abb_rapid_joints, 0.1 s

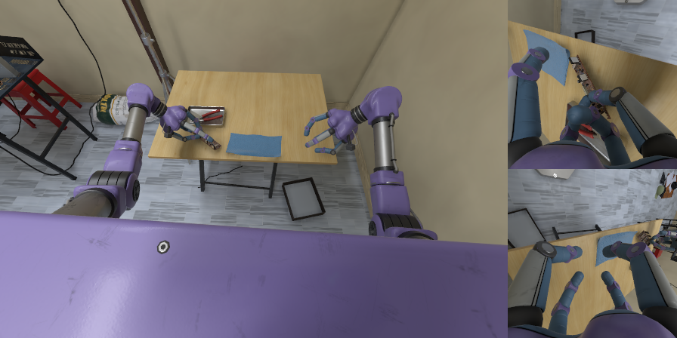R joints 22 14 84 98 -131 11, 594 -208 135, -1 59 -81, 71 58 41, 60, tips 0 -39 179, 40 0 179, 0 40 179, -40 0 179. L joints 33 19 54 89 -115 -3, 652 307 58, 2 -58 -81, -85 41 -32, 0, tips 0 3 174, 110 0 179, -1 -15 181, 26 0 113. Camera 85 4 791, 48 3 -88, 7 -100 0
T_ROB_R: MoveAbsJ [21.8,13.7,83.9,98.1,-131.0,11.0], vmax, fine, tool0;
T_ROB_R: g_MoveTo 59.8;
T_ROB_R: Set_thumb [0.0,-39.5,178.6];
T_ROB_R: Set_index [39.8,0.1,178.8];
T_ROB_R: Set_middle [0.2,39.9,179.3];
T_ROB_R: Set_ring [-39.8,0.3,178.9];
T_ROB_L: MoveAbsJ [32.6,18.8,54.4,89.0,-114.8,-3.3], vmax, fine, tool0;
T_ROB_L: g_MoveTo 0.0;
T_ROB_L: Set_thumb [0.0,3.2,174.3];
T_ROB_L: Set_index [109.7,0.0,179.0];
T_ROB_L: Set_middle [-0.8,-15.3,180.8];
T_ROB_L: Set_ring [26.3,-0.1,112.8];

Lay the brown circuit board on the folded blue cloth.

T_ROB_R: MoveAbsJ [21.8,13.7,84.0,98.1,-131.1,11.0], vmax, fine, tool0;
T_ROB_R: g_MoveTo 60.3;
T_ROB_R: Set_thumb [0.0,-39.5,178.7];
T_ROB_R: Set_index [39.4,-0.2,179.0];
T_ROB_R: Set_middle [0.3,40.0,179.3];
T_ROB_R: Set_ring [-39.6,0.3,178.8];
T_ROB_L: MoveAbsJ [29.6,20.5,57.9,92.5,-111.4,-6.7], vmax, fine, tool0;
T_ROB_L: Set_thumb [0.0,-6.3,167.8];
T_ROB_L: Set_index [109.5,0.0,178.5];
T_ROB_L: Set_middle [-0.5,-1.9,173.8];
T_ROB_L: Set_ring [26.2,0.0,113.1];
